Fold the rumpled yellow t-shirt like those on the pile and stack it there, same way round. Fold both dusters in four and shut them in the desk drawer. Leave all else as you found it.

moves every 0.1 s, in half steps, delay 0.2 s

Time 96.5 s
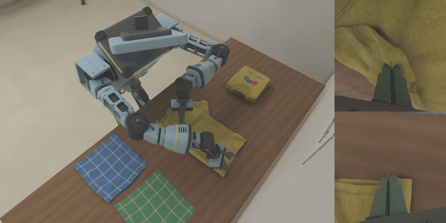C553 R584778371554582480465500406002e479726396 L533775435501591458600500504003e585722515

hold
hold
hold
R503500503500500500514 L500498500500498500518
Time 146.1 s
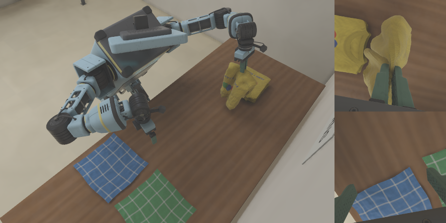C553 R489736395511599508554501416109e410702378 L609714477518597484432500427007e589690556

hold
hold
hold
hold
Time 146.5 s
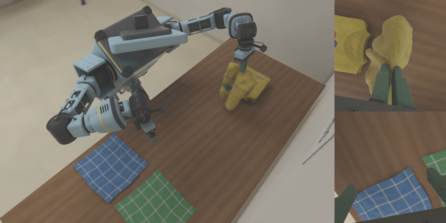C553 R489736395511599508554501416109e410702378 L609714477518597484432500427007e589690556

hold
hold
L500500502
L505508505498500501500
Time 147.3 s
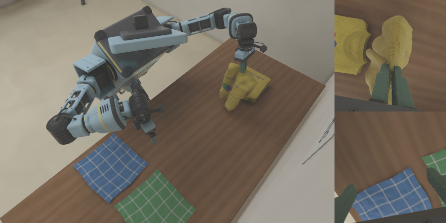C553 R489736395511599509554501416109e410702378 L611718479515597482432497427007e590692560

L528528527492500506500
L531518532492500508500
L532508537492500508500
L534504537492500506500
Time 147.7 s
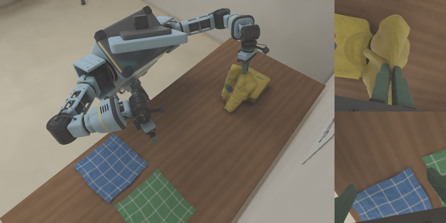C553 R489736395511599509554501416109e410702377 L617724485511597477432490427007e590697567

L534504537492500506500
L534506537492500508500
L534510537490500508500
L533514535490500508500
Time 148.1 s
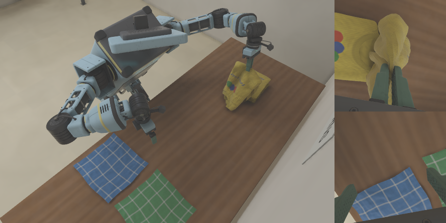C553 R489736395511599509554501416109e410702378 L624725493505595471433481428007e589700574

L531518534492500506500
L531520532494500507500
L531522532492500506500
L531522534492500506500
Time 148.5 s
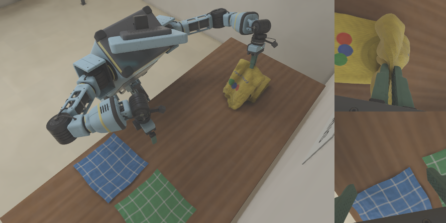C553 R489736395511599509554501416109e410702378 L630728500500594465434474429007e588704578

L531524534492500506500e494508517
L529526532492500506500e497508512
L527530531494500507500e498510508
L526534529495500505500e498510508
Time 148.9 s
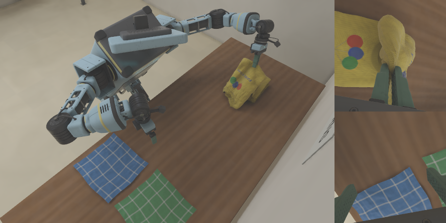C553 R489736395511599508554501416109e410702378 L637733507496591460436466431007e587706582

L526534527495500503500
L526534527495500505500
L526536529495500505500
L526536527495498505500
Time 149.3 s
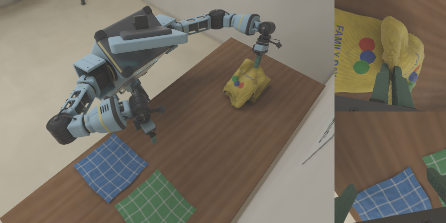C553 R489736395511599508554501416109e410702378 L643741514492589456437461433007e587709582

L526536527495498503500
L524536527497500503500
L524538527497500503500
L522540526
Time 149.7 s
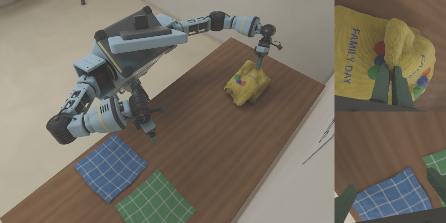C553 R489736395511599508554501416109e410702378 L649749520489587452439456434007e588712582

L523538524498500501500
L518532521
L513524515
L506512508500500500500
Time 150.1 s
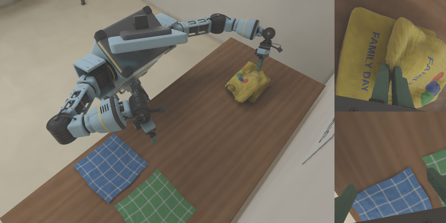C553 R489736395511599508554501416109e410702378 L654757525487586451440454435007e589714579

hold
hold
hold
hold
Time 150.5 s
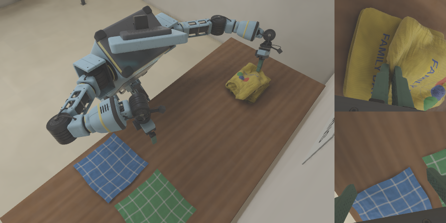C553 R489736395511599508554501416109e410702378 L655760527487586451440454435007e589715578

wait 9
R517500514503500497500
R538500532503500495500
R560502548506498491500 L502500500
R576502560507498487500
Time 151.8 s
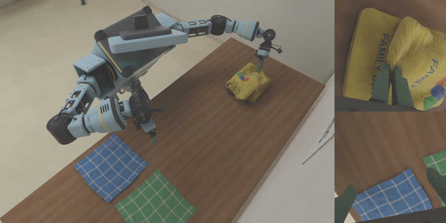C553 R492736397513599510554501416109e413702377 L655759527487586451440454435007e589715578

R581502565509498488500e570492499
R582500567509498488500
R582500567509500488500
R580502567510500486500
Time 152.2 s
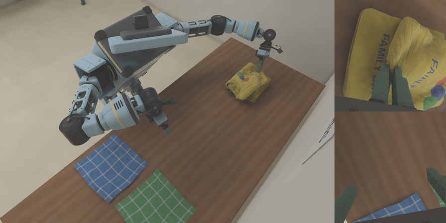C553 R508736410520597515555502417109e428701377 L655759527487586451440454435007e589715578

R580500567510498486500e569500511
R582500567510498486500e570496515
R582500567508498485500 L500500500
R581502565507498487500
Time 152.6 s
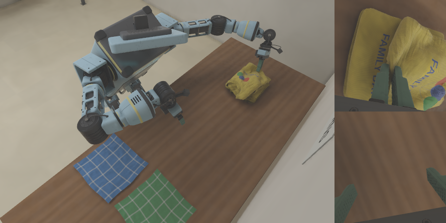C553 R528736427531592523556502417109e445701379 L655759527487586451440454435007e589715578

R581500565509500488500
R581500565510500486500e569506529
R581500565510498486500e564502532
R581500565510498486500
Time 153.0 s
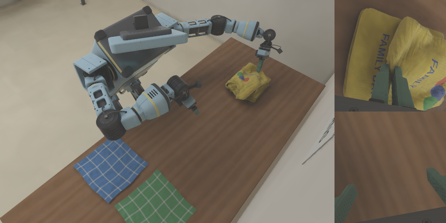C553 R544736439538588528557502418109e461702385 L655760527487586451440454435007e589715578

R581500565508498485500
R579500563507500487500
R563500552507500489500
R545500536506500491500
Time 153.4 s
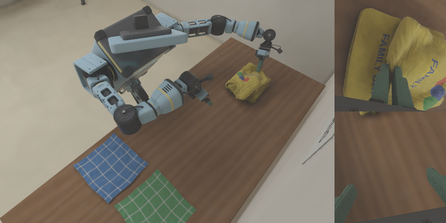C553 R562737454546582534558501419109e476705394 L655760527487586451440454435007e589715578

R525498516
hold
hold
R498500500
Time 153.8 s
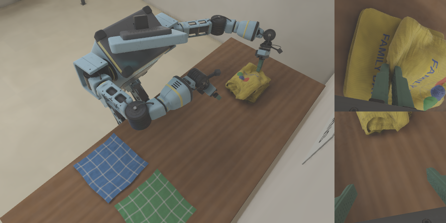C553 R571737461549579537558502419109e481706398 L655760527487586451440454435007e589715578

hold
hold
hold
hold
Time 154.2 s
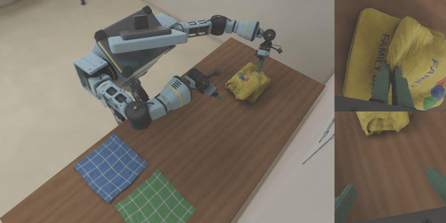C553 R570737461550579537558501419109e480706397 L655760527487586451440454435007e589715578

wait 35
R488498489498500501500e488490491 L497492497
R471498476497500503500e478486482 L492484492
R453496464496502507500 L487474487503500497500
R441496457494502509500 L484466482
R438494452494502509500 L482464479503500497500
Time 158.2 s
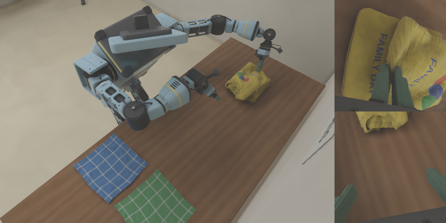C553 R566736457548580535558501418109e476704394 L654757525487586451440454435007e588714580

R438494452493504511500 L482464481505500497500
R444496458494502509500e455486475 L480460479505500495500e501492502
R457498467494502507500 L477458476505500495500e498484508
R474498479 L472452473508500494500
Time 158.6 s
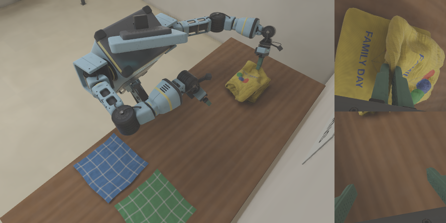C553 R553735447543585530556501417109e465702387 L650749521490588454439458433007e588711582

R488500491 L470446470510502492500
L467442467511502490500
L467442465511500490500
L465442467511500490500
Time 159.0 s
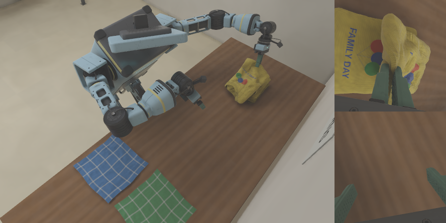C553 R547735443542586528555501417109e462701385 L644738515495592460436467431007e587707582

L465442467511500490500
L465442467511500490500
L465442465510502492500e502468474
L465444467510502492500e500464473
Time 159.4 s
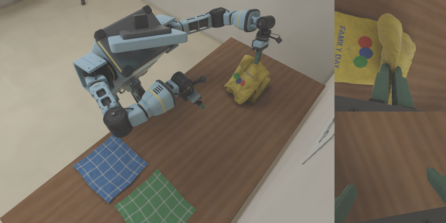C553 R548735443541586528555501417109e462701385 L636725508503595468434478428007e588702578

L463444466511500490500
L460450463511500490500
L456458460511500490500
L451472457511500490500
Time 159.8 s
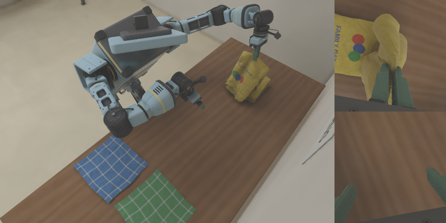C553 R548735443541586528555501417109e462702385 L628713500510596475433488427007e588694572

L449482457508500492500
L458490463507500496500
L469494474505500497500
L483496486
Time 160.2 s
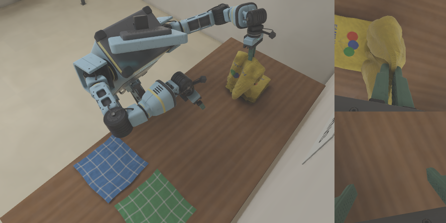C553 R548735443542586528555501417109e462702385 L617707490516597483432498426007e588690565

L495498497
hold
hold
hold
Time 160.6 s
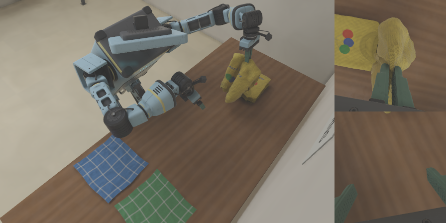C553 R548735443541586528555501417109e462702385 L615707488517597484432500426007e588689563

L500500500500500498500
hold
hold
hold
